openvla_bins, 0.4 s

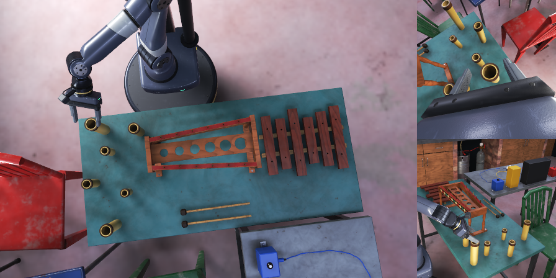R -449 -67 1111, -13 78 62, -98 -18 1, 76. Base. Camera 1306, 0 -11 -99

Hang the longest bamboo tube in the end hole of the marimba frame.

127 131 134 128 128 126 176 128 128 128
